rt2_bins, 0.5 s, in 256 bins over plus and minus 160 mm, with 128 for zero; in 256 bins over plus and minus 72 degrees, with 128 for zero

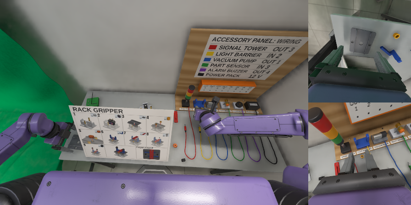R 456 -243 949, 72 -12 -69, -16 -99 0, 34. L 285 413 904, -2 -21 -98, 100 -9 0, 94. Base. Head 1 58. Camera 119 2 1538, 54 1 -84, 3 -100 0

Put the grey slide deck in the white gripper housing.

0 128 128 116 128 127 128 163 128 128 128 128 128 128 0 128 128 128 128 128
